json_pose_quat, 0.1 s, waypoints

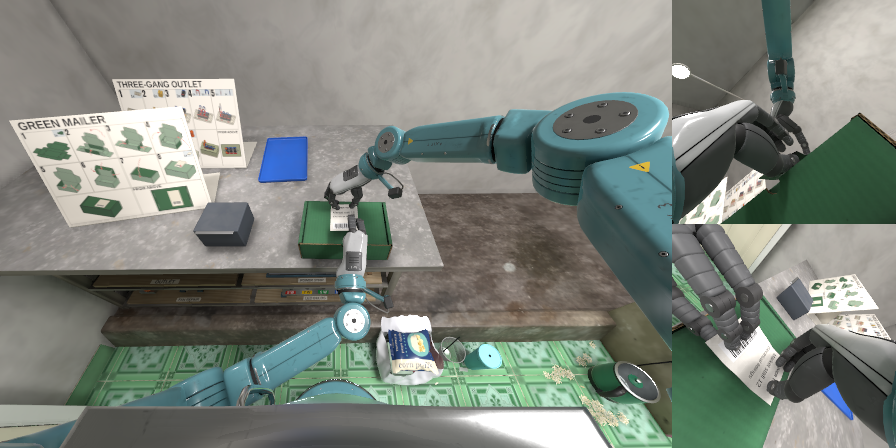R 578 -23 939, 17 -1 -99, 2 100 -1, 25, tips 15 26 124, 21 66 125, 4 68 125. L 487 -48 949, 93 -1 -37, -37 1 -93, 16, tips 15 -30 124, 21 -60 125, 3 -61 125. Base. Head 0 50. Camera 132 0 1392, 64 0 -77, 0 -100 0
{"right": {"position": [0.578, -0.023, 0.939], "rotation": [0.086, 0.011, 0.996, -0.005], "gripper": 0.025, "thumb": [0.015, 0.026, 0.124], "index": [0.021, 0.066, 0.125], "middle": [0.004, 0.068, 0.125]}, "left": {"position": [0.487, -0.048, 0.949], "rotation": [0.393, -0.581, 0.590, -0.399], "gripper": 0.016, "thumb": [0.015, -0.030, 0.124], "index": [0.021, -0.060, 0.125], "middle": [0.003, -0.061, 0.125]}, "base": [0.000, 0.000, 0.000], "head": [0.000, 0.879]}

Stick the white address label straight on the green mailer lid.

{"right": {"position": [0.578, -0.025, 0.932], "rotation": [0.087, 0.012, 0.996, -0.011], "gripper": 0.030, "index": [0.021, 0.076, 0.127]}, "left": {"position": [0.488, -0.048, 0.952], "rotation": [0.393, -0.581, 0.591, -0.399], "gripper": 0.022, "thumb": [0.016, -0.025, 0.124], "index": [0.021, -0.062, 0.125], "middle": [0.003, -0.062, 0.125]}, "head": [0.005, 0.881]}
